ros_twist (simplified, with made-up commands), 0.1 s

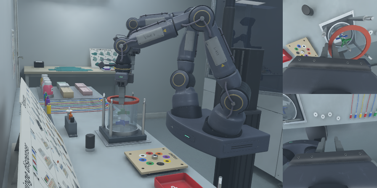R 307 -339 281, 0 0 -100, -1 -100 0, 30. L 469 -2 178, 0 0 -100, -43 -90 0, 11. Base. Camera 838 1057 432, -39 -90 -19, -92 39 5

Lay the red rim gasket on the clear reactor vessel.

right_twist: {linear: {x: 0.000, y: 0.000, z: 0.000}, angular: {x: 0.00, y: 0.00, z: 0.00}}
right_gripper: {position: 0.030}
left_twist: {linear: {x: 0.009, y: 0.001, z: -0.017}, angular: {x: 0.00, y: 0.00, z: 0.00}}
left_gripper: {position: 0.000}
cmd_vel: {linear: {x: 0.000, y: 0.000}, angular: {z: 0.00}}
